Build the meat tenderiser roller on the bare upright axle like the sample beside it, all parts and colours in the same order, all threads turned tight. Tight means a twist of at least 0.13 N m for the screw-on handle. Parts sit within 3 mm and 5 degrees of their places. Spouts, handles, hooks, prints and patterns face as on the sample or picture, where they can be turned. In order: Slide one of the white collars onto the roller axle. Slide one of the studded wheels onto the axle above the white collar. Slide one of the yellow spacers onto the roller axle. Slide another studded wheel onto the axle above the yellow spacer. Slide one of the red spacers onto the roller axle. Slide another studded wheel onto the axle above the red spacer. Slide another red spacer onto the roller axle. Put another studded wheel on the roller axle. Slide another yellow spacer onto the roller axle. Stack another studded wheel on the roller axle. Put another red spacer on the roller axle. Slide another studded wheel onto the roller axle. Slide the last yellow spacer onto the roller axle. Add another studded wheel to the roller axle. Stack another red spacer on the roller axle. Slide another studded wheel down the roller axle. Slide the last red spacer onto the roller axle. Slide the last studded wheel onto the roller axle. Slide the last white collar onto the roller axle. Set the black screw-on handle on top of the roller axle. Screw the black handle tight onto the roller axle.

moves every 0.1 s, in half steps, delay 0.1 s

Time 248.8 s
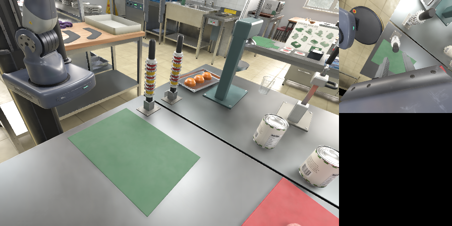C537 R491531426500600500597500523039e408478438

done
